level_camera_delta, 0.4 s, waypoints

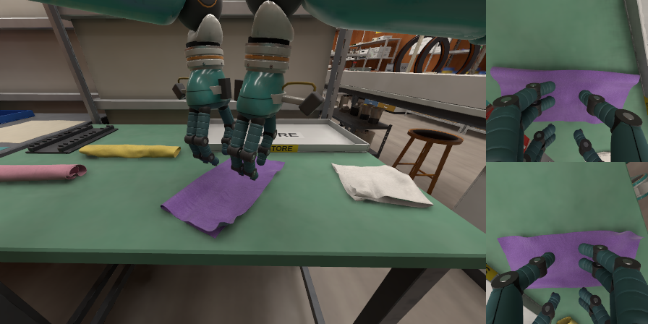R 21 151 271, -6 100 3, -53 -1 -85, 32, tips 0 -25 145, 12 23 146, -12 24 147. L -50 150 316, 7 100 -6, 53 1 85, 32, tips 0 25 146, 12 -24 146, -12 -24 146. Base. Head 0 29. Camera 206, 0 48 88, 100 0 0

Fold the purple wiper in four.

R498509502500501500501t500500500i500500500m500500500 L501509501500500500501t500500500i500500501m500500501 B500500500 E500499
